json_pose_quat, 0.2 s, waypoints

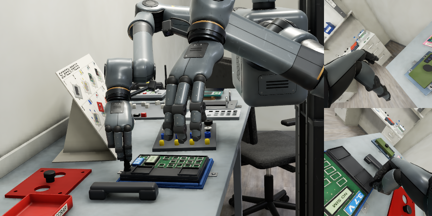R 438 208 71, 0 -2 -100, 2 100 -2, 4, tips 16 35 123, 24 57 125, 6 54 124, -14 43 56. L 282 598 248, -1 2 -100, -39 -92 -1, 96, tips 17 13 122, 29 -106 123, 6 -107 125, -18 -107 121. Base. Camera 297 1381 460, 4 -97 -23, -100 -2 -6
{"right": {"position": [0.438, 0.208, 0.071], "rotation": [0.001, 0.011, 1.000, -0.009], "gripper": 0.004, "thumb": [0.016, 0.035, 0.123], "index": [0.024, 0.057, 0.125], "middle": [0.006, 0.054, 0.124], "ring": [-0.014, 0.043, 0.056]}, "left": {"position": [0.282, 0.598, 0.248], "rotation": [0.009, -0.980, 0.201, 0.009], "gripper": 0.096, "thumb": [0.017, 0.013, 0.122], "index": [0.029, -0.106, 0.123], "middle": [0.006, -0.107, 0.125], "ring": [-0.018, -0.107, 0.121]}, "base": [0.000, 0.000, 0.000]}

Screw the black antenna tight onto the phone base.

{"right": {"position": [0.437, 0.207, 0.071], "rotation": [0.001, 0.259, 0.966, -0.009], "gripper": 0.000, "thumb": [0.018, 0.050, 0.117], "index": [0.023, 0.047, 0.121], "middle": [0.006, 0.048, 0.121], "ring": [-0.013, 0.042, 0.057]}, "left": {"position": [0.283, 0.597, 0.248], "rotation": [0.010, -0.978, 0.208, 0.009]}, "base": [0.000, 0.000, 0.001]}
